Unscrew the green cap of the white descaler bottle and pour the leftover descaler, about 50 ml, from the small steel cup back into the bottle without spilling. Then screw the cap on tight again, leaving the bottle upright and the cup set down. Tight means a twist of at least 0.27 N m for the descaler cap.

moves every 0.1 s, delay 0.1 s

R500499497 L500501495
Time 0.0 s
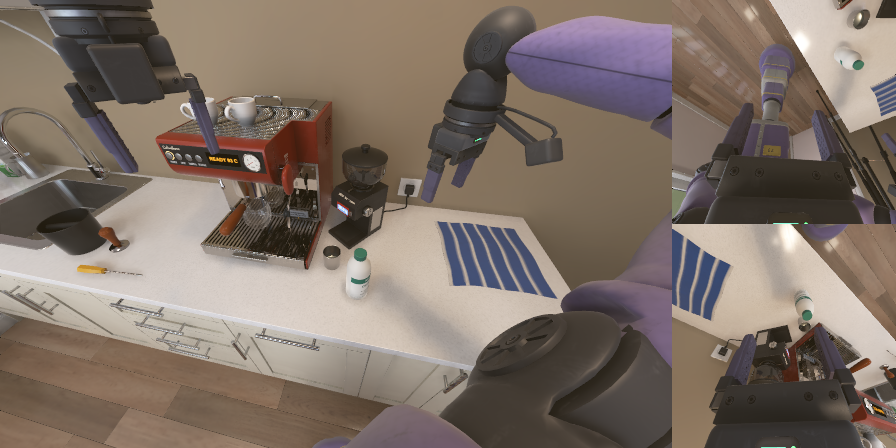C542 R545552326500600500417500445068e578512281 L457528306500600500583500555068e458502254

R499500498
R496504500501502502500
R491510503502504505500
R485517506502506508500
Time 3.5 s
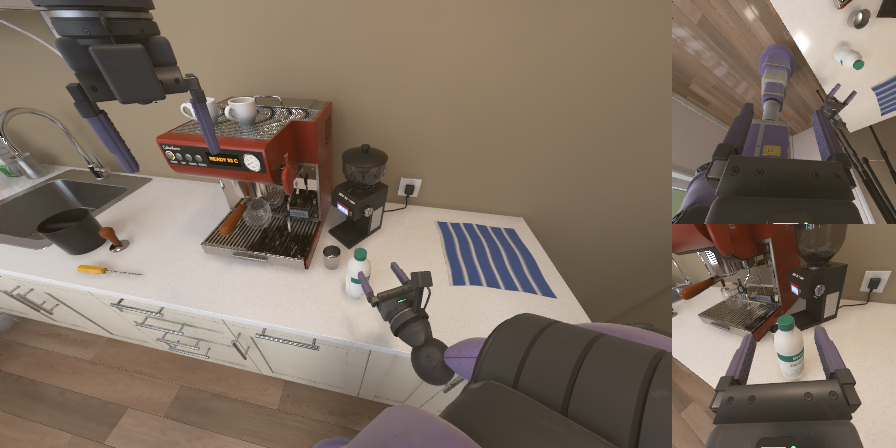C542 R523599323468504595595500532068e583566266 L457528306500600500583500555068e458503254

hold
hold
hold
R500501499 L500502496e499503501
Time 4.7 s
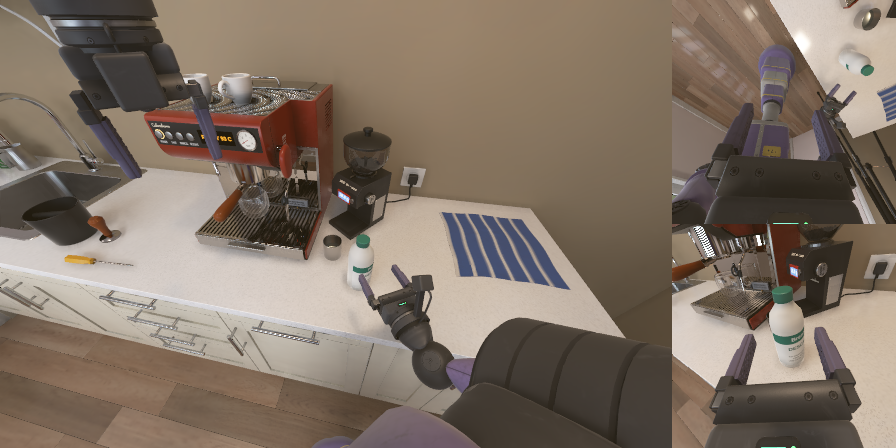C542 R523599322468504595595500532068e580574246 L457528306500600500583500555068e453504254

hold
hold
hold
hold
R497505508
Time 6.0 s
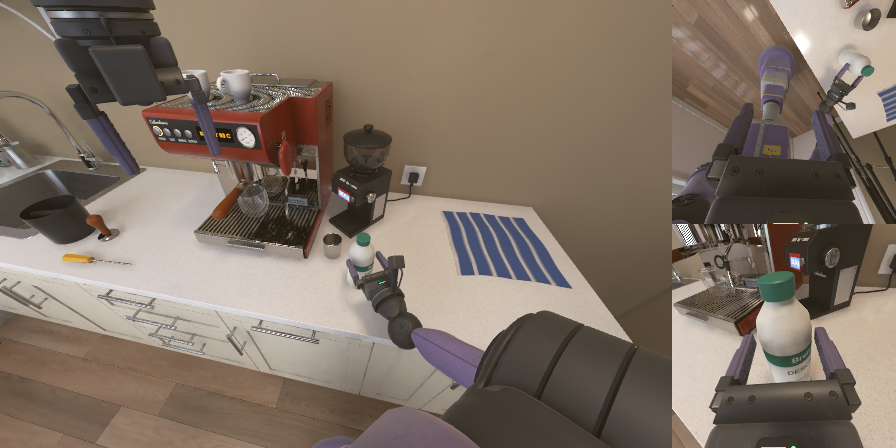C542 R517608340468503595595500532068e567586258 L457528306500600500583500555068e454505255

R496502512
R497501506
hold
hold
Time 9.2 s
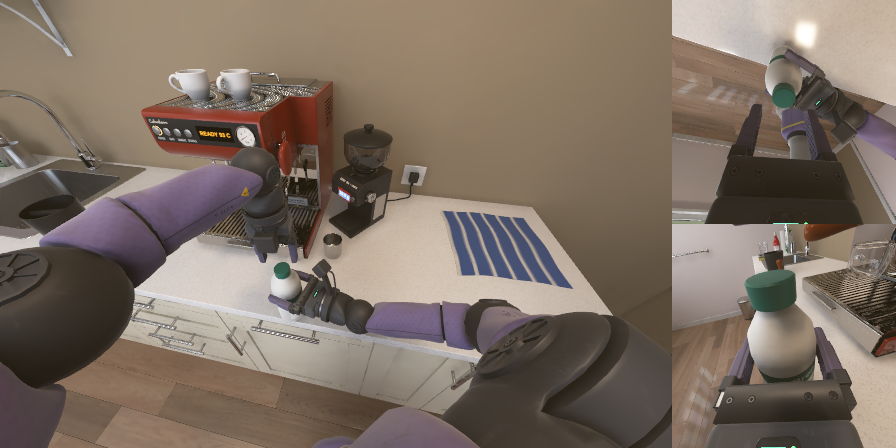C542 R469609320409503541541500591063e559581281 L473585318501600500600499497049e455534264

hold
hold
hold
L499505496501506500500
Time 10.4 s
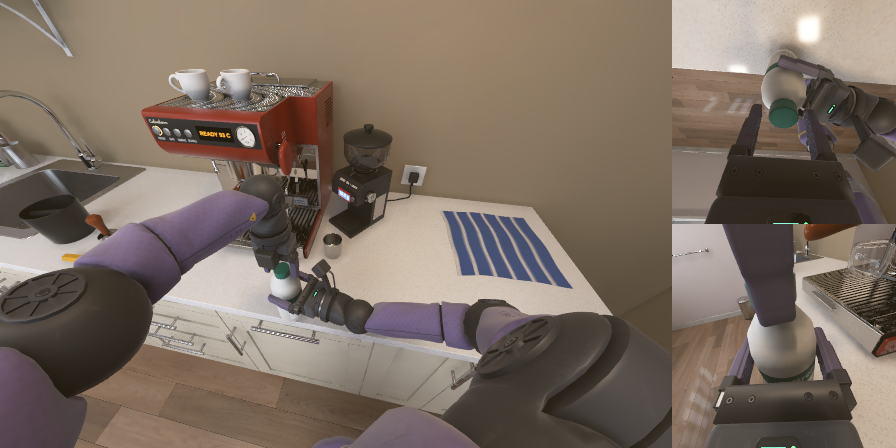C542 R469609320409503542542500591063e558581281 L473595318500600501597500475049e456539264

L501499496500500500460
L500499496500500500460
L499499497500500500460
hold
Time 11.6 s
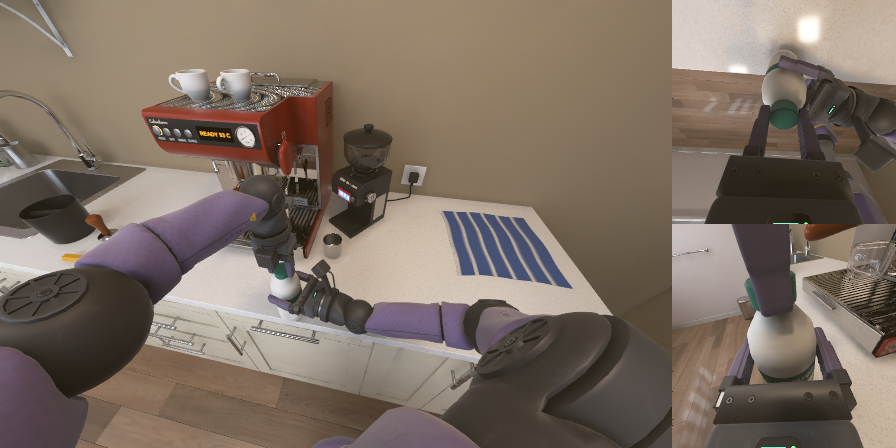C542 R469609320409503542542499591063e558582281 L473595318500600501597500476031e456539264

R501499499500505500500 L500499497500469499500
R500498499500507500500 L499499497500458499500
R500498499500507500500 L499499496501452500500
R500498499500507500500 L500499496501450500500
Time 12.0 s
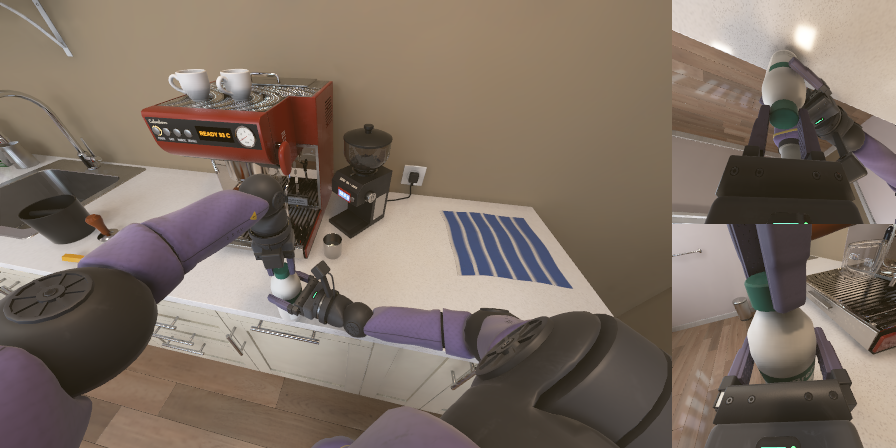C542 R469609320412504548548500588063e558585276 L473595318500600500596500527031e456539264

R500499499500507500500 L500499497500450500500
R501499499500507500500 L500499497500450500500
R501499499500507500500 L500499497501449500500
R500498499501507500500 L499499496501449500500e502496502
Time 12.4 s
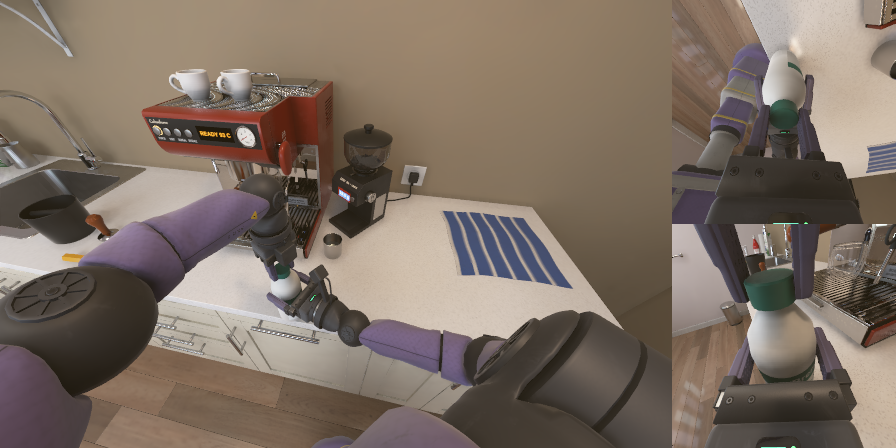C542 R469609321418503557557500582063e555590268 L473595318500600500550500587031e456539264

R500498499500507500500 L499499496500449500500
R501498499500508500500 L499499497500450500500
R501498500501509500500 L500499497500450500500
R501498499501509500500 L499499496500449500500
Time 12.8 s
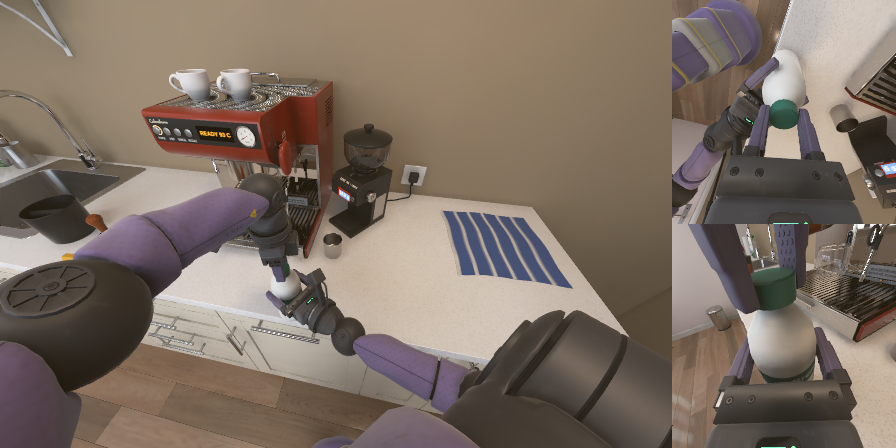C542 R470609321425504566566500575063e549594257 L473595318500600500475500597031e456537264

R501498499500508500500 L499499496500449500500
R501498499501508500500 L499499496500450500500
R501498499501509501500 L499499496500450500500
R502499500500509501500 L500499497500449500500
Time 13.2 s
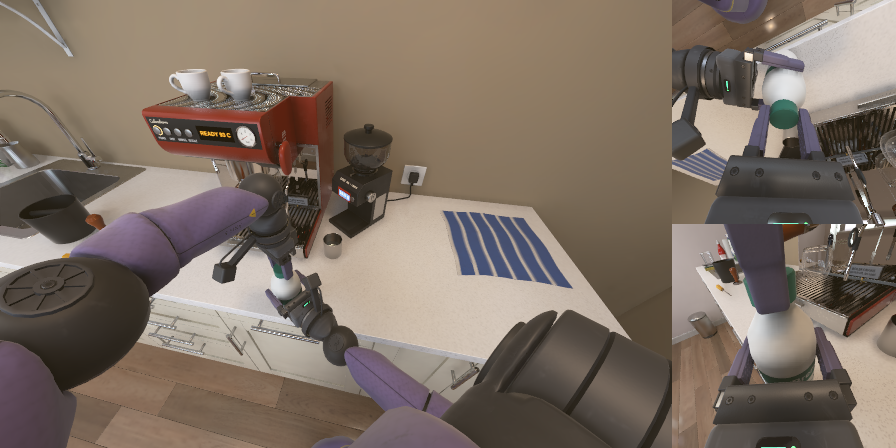C542 R470609322434503575575500566063e542596248 L473595318500600501414500551031e456536264

R502498500500508500500 L500499497499450500500
R501498499500508500500e488500494 L499499496499450500500
R501498499500508501500 L499499496500450500500
R501499499501507500500 L499499497500449500500
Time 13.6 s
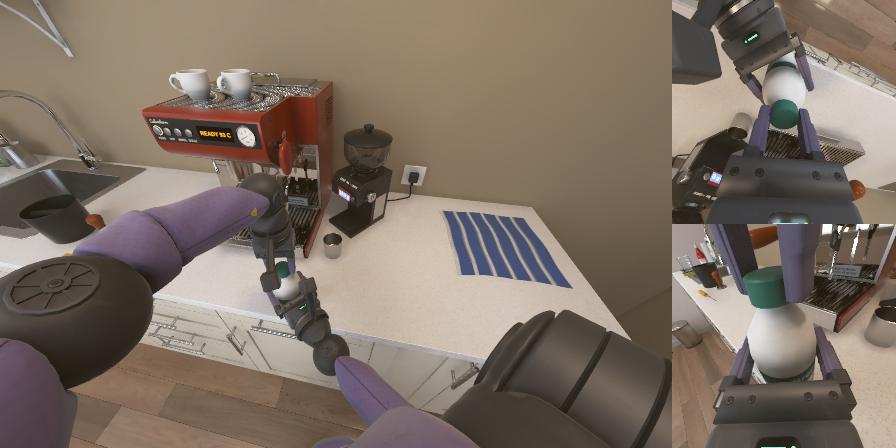C542 R471609322444504583583500556063e537597244 L473595318500600501403500476031e457536265

R501499499500507500500 L499499497499449500500
R501498499500507500500 L500498496500450500500
R501498499501506501500 L500498496500450500500
R500499499500506501500 L499498497500449500500
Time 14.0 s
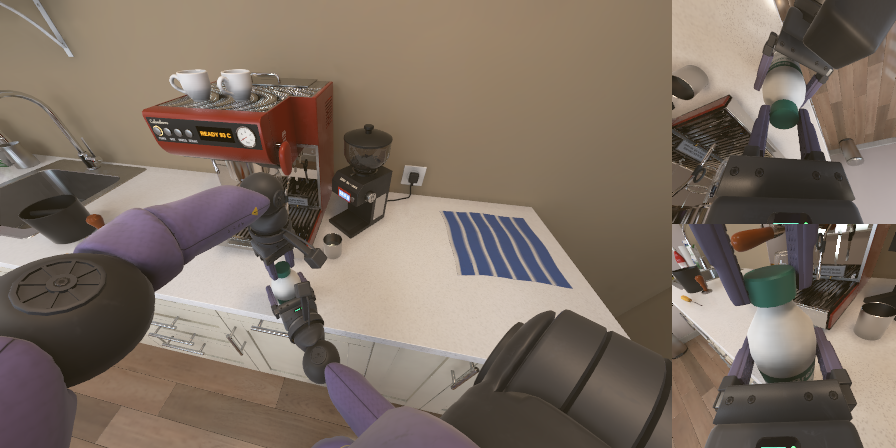C542 R471609322454503588589500547063e534597242 L473594318500600501448501415031e457535265

R501499499500506500500 L499498497500449500500
R501499499500505500500 L500498497500450499500
R501499499500504500500e496501503 L500498497500450499500
R501499498500504500500e498501505 L500497496500450500500
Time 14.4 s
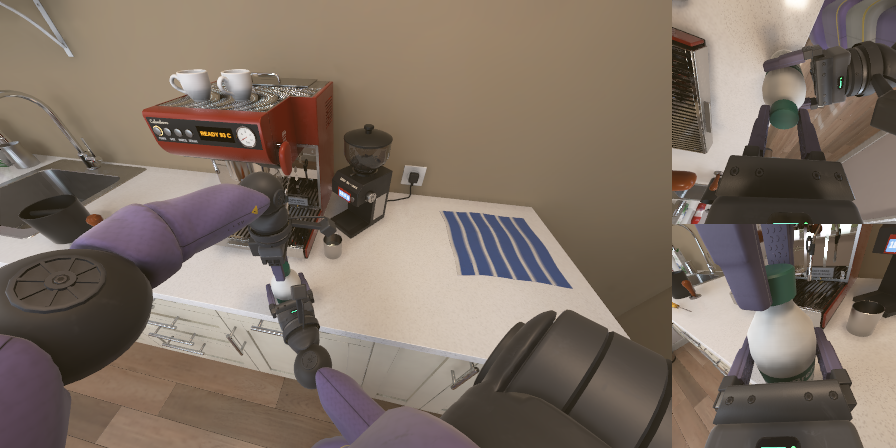C542 R472609323461503592592500539063e531596241 L473594318500600500523500403031e458534265

L499497497500453500500
R500500499 L499497497500460500500
L500498497500477500500
L500499497500493500500
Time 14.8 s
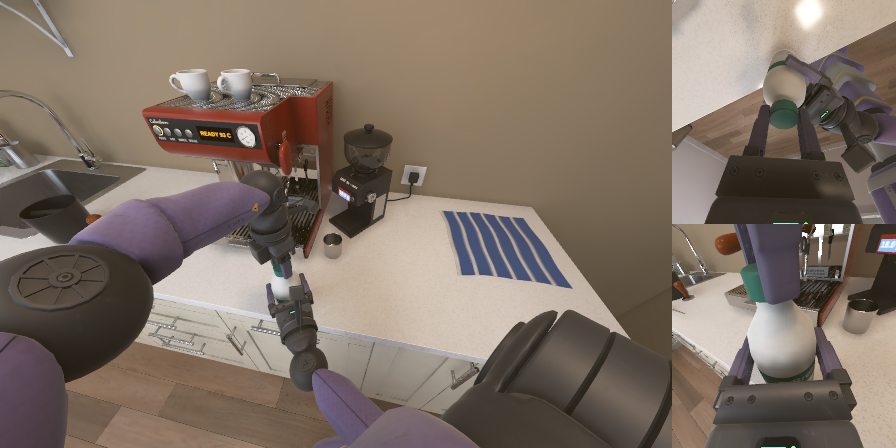C542 R472609323464503593593500537063e531596242 L473593318500600500577500436031e459533265

hold
hold
hold
L499489496
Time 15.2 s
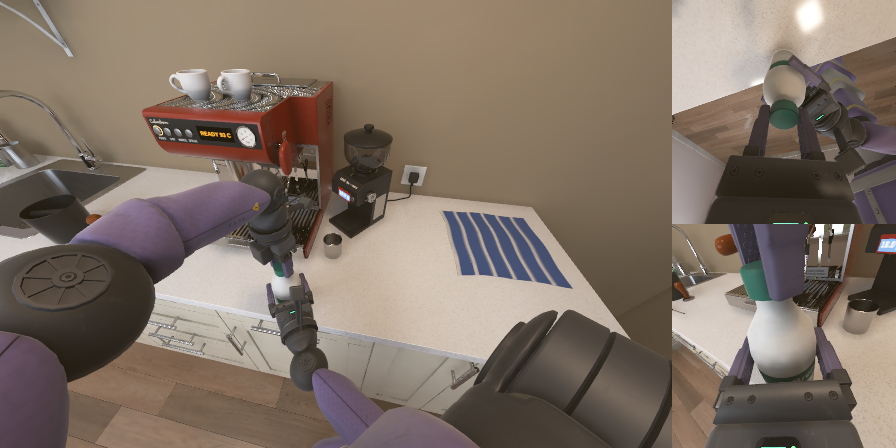C542 R472609323463503593593500537063e531596242 L473593318500600500578500438031e459533265

L498479497501500500500
L493472499502500500500
R500498498 L485469503504500501500
R499492500e498500502 L472474507508500502500
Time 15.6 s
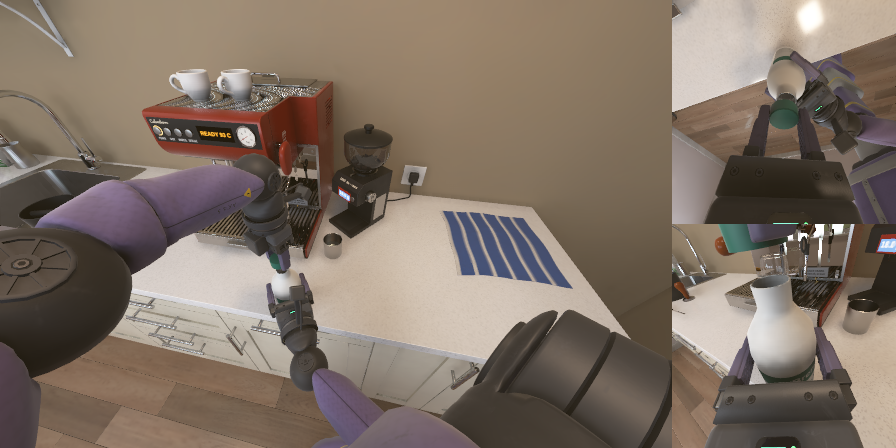C542 R472609323463503593593500537063e531596242 L471584319500600502578502438031e456526263

R498486504e497500505 L462480511511500503500
R494489514e491501514 L457483513512500503500
R492496523 L457484514513500504500
R493502520500500500500 L457484514513500504500
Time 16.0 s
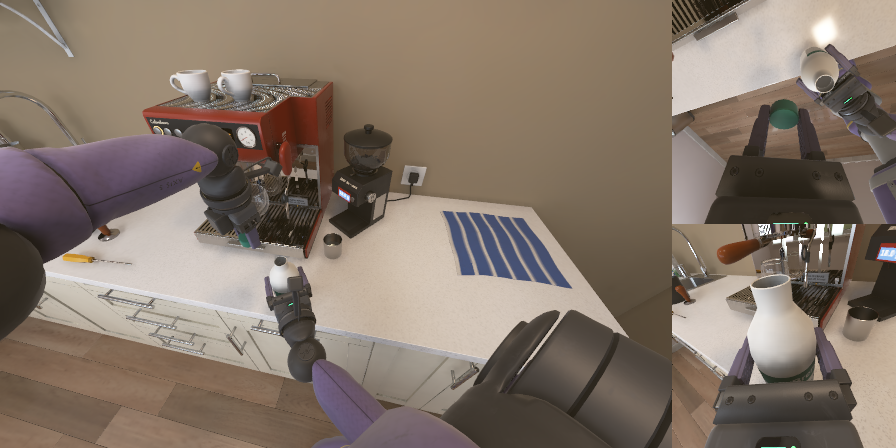C542 R470605328464503593593500536063e528597247 L454575325496598519578515439031e447522260

R496506510 L458483513512500504500
R499508502 L462484511511499503500
R501508499500500500510 L468486509510499503500
L477490506508500503500
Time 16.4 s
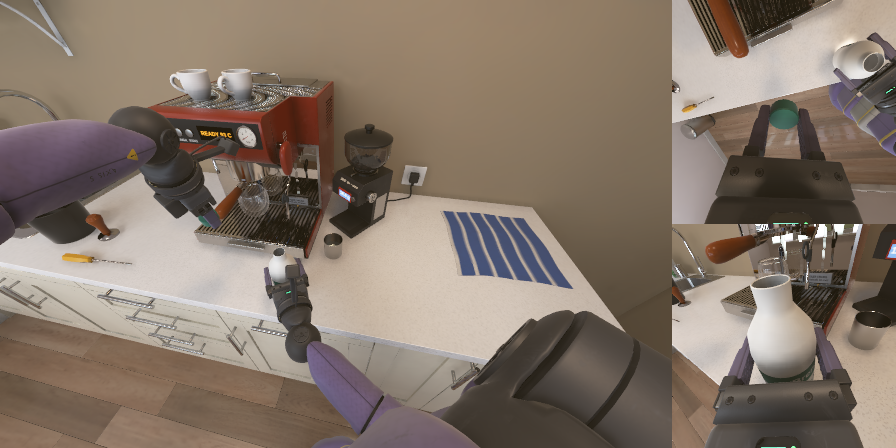C542 R469608332464503593593500537063e528597251 L437568332491593535577529443031e442522258

R501501497 L485494503505500502500
R504500488 L493497500
R508499479 L499499498501500500500
R512499471
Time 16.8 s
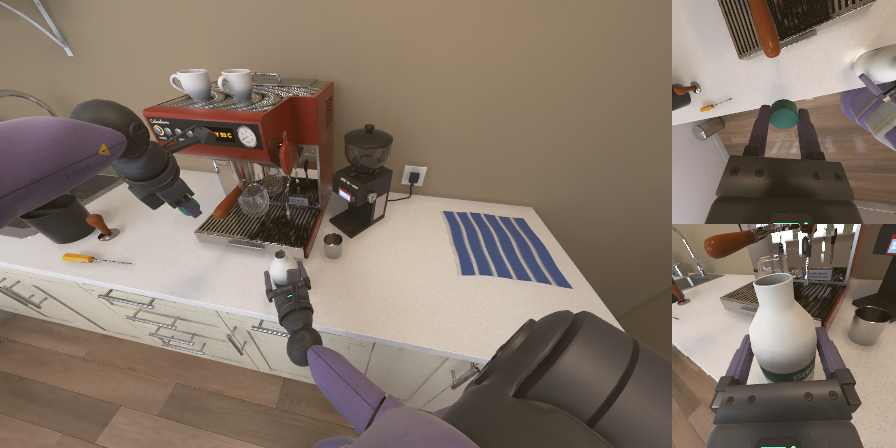C542 R470609329464504593593500537068e531597247 L431566335489591541576534445031e442523258

R513499466
R513499466
R514500467
R515500471499501500500
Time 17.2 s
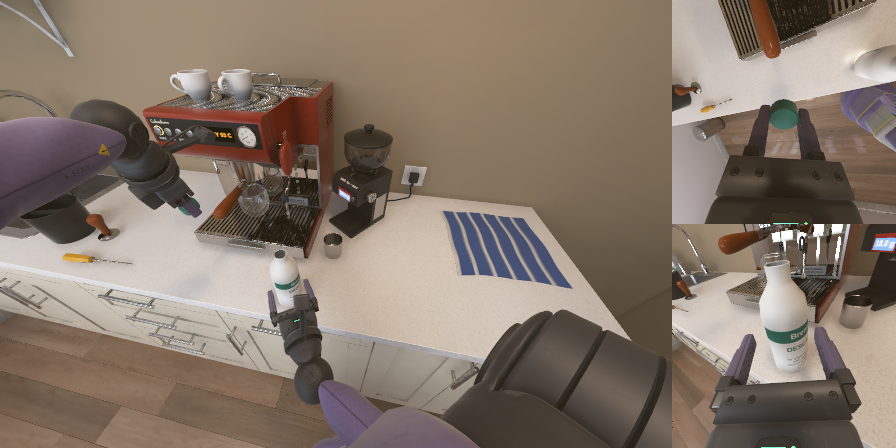C542 R476609315464504593593500537068e539595237 L431566335489590541576534445031e442523259

R517499480497502499500
R520497505494505498500e499497489
R523496530490508497500e489502501
R525495542488509497500e490506518
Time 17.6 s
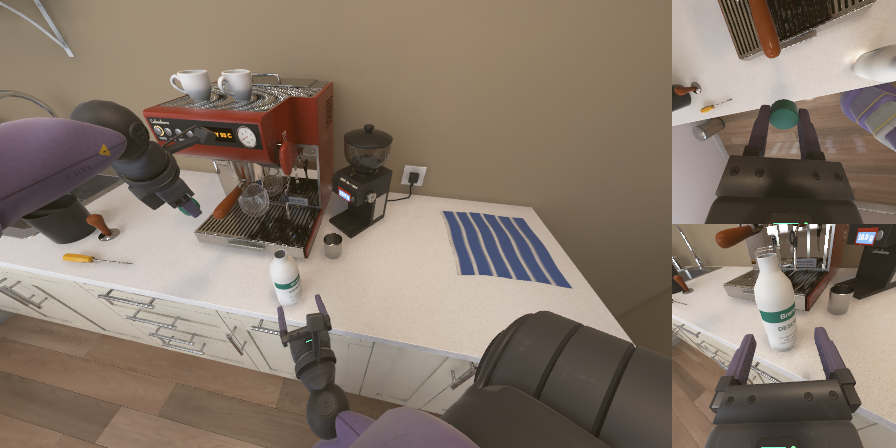C542 R484608313469512594595501531068e540594232 L431566335489590541576534445031e442524259

R525494545488509497500e499508534
R525494544487509497500
R524496543487509497500
R521503543488508497500
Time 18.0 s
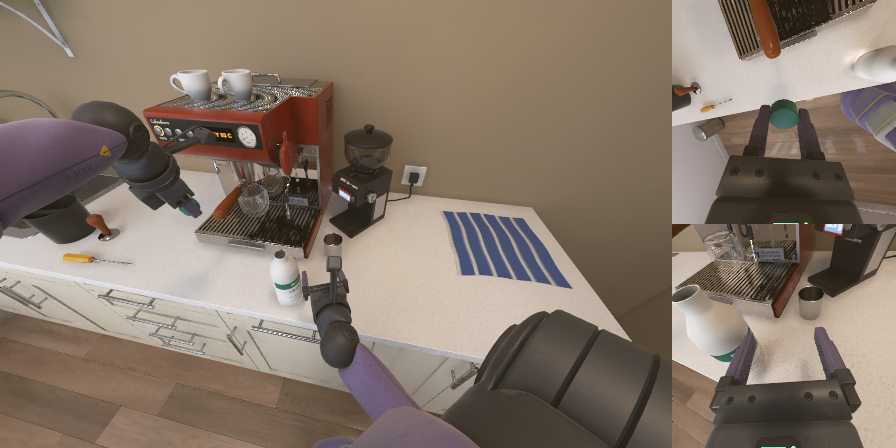C542 R495606332483531593598501518068e541597248 L431566335489590541576534445031e442523258

R517512541490507498500
R510524533
R503532523498502499500
R499527514
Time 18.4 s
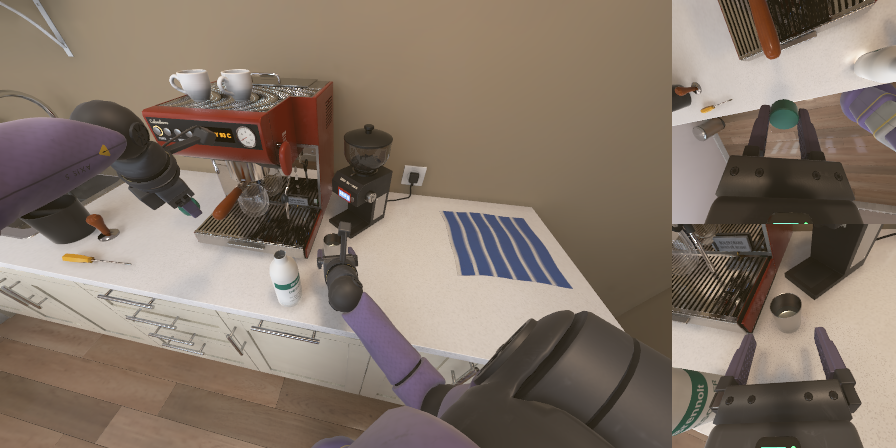C542 R501615349491542590599500510068e537596260 L431566335489590541576534445031e441523258

R498518508
R500509503 L501499495
hold
R500499499
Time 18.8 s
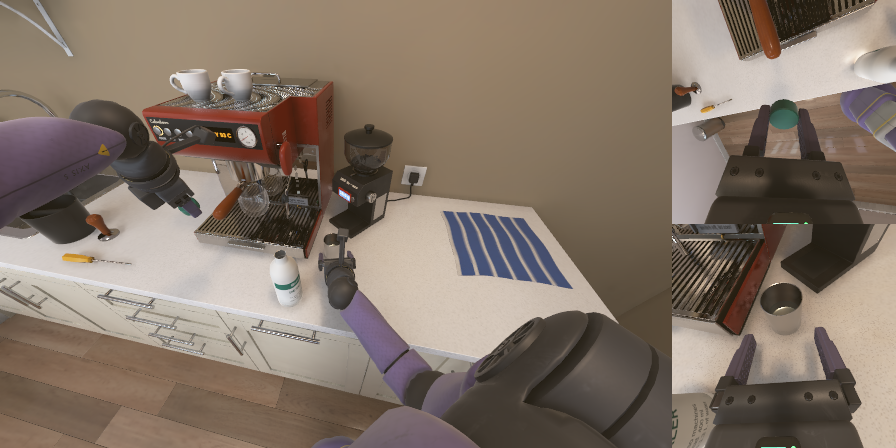C542 R501622353491542590600500510068e535596262 L431566335489590541576534445031e441523258

hold
hold
hold
R499504507
R498510516
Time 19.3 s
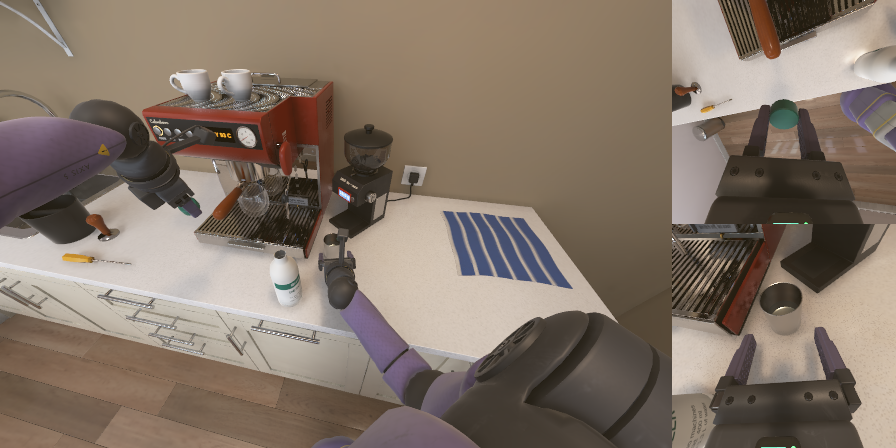C542 R500623354491542590600500509068e534595264 L431566335489590541576534445031e441523258

R497514522
R497515523
R497512521
R498509517
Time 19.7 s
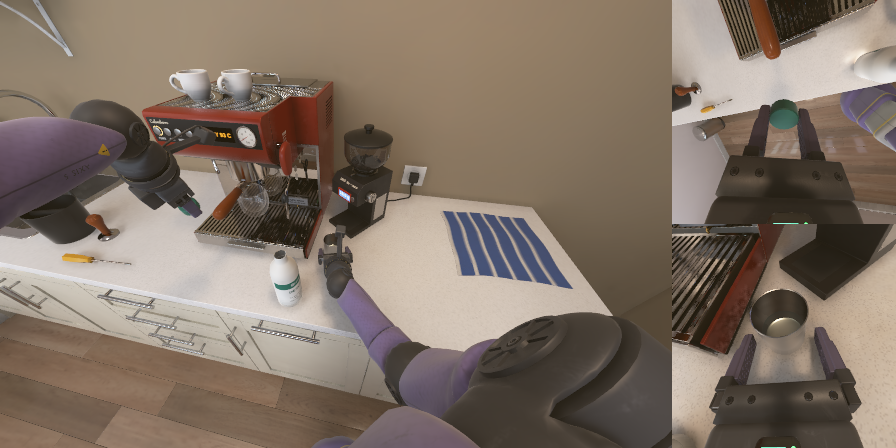C542 R499629365492542590600500509068e527592273 L431566335489590541576534445031e441523258

R498506513
R498504510
R499502505
hold
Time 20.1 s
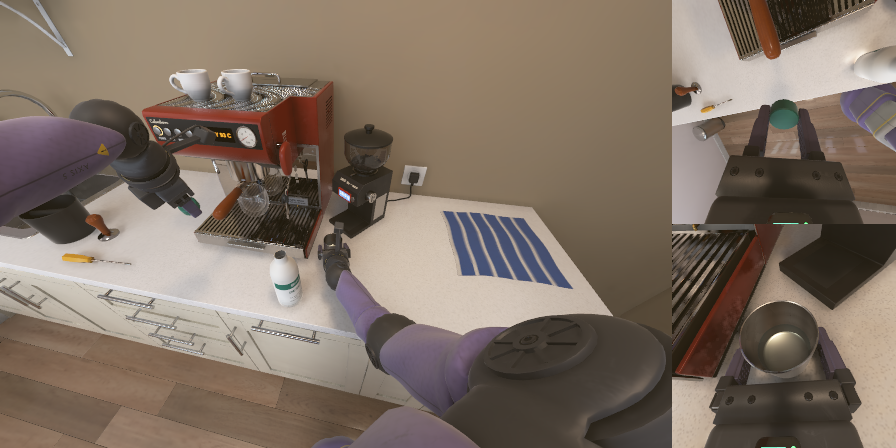C542 R498633370491542590600500510068e522587280 L431566334489590541576534445031e441523258

hold
R501496497501500500494
hold
hold
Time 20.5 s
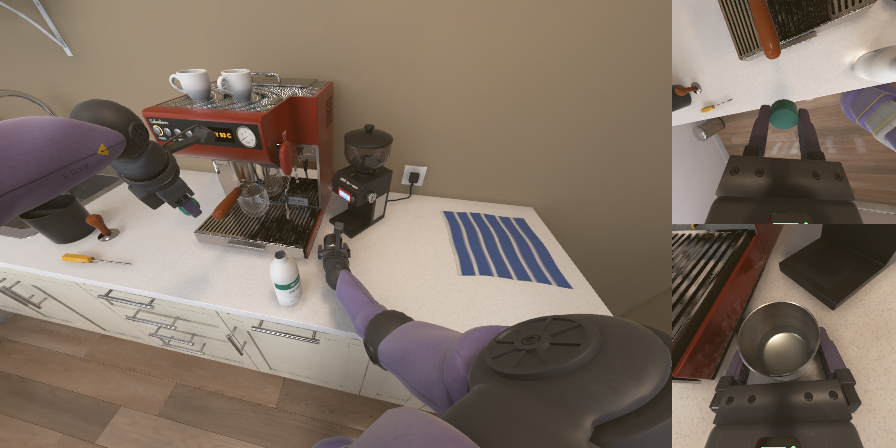C542 R498633371491542590600500510062e522587280 L431566334489590541576534445031e441523258

R500497497500500500494
hold
R500497497500500500494
hold
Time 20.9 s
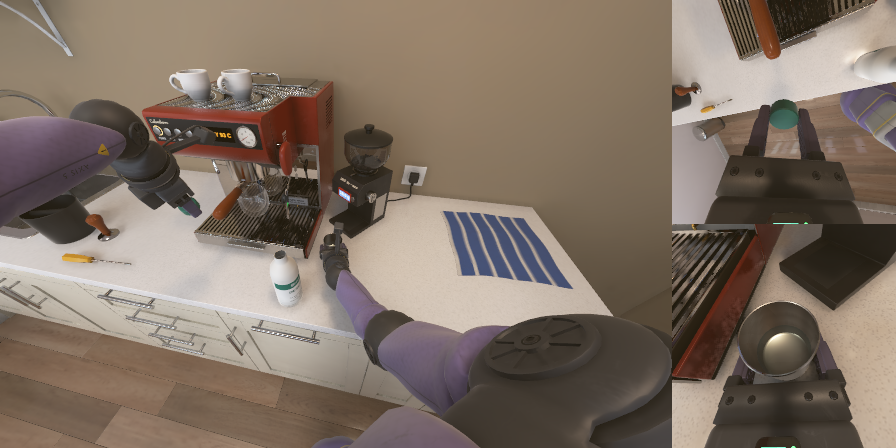C542 R498633371491542590600500510055e522587280 L431566334489590541576534445031e441523258

R501497497500500500494
hold
hold
hold
